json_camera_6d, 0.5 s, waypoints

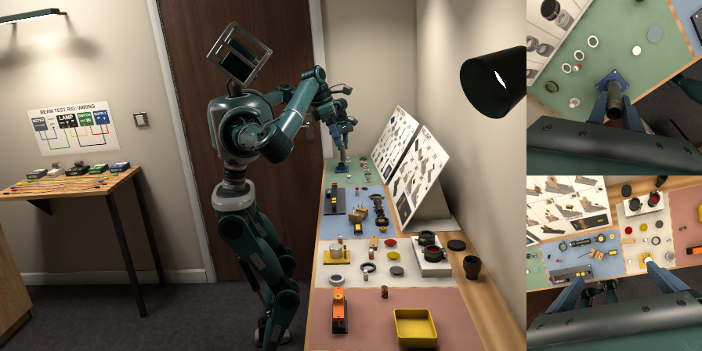R 242 -126 1321, 41 87 27, -13 35 -93, 110. L 391 -139 1995, 14 93 33, -88 27 -39, 25. Base. Camera 723, -14 -93 -34
{"right": {"position": [0.242, -0.126, 1.321], "rotation": [0.903, -0.342, -0.260, -0.133, 0.351, -0.927], "gripper": 0.110}, "left": {"position": [0.391, -0.139, 1.995], "rotation": [0.448, 0.242, -0.861, -0.884, 0.265, -0.386], "gripper": 0.025}, "base": [0.000, 0.000, 0.000]}

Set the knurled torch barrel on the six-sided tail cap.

{"right": {"position": [0.242, -0.126, 1.321], "rotation": [0.903, -0.342, -0.260, -0.133, 0.351, -0.927], "gripper": 0.110}, "left": {"position": [0.386, -0.141, 2.006], "rotation": [0.450, 0.249, -0.857, -0.883, 0.264, -0.387], "gripper": 0.017}, "base": [0.000, 0.000, 0.000]}
